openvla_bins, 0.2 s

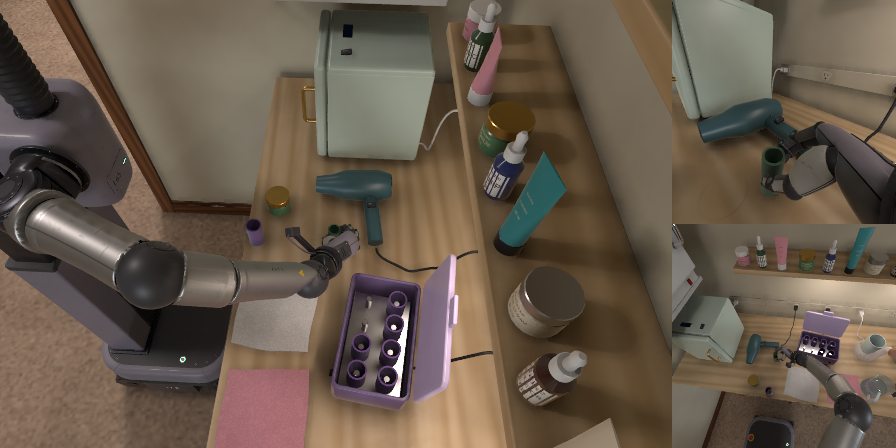R 1 22 993, -21 -19 96, 92 -36 13, 22, tips 13 18 105, 20 54 106, 6 52 105, -8 36 47. Camera 1693, 1 -55 -84

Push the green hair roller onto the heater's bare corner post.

128 128 128 128 128 128 24 128 128 128 128 128 128 128 128 128 128 128 128
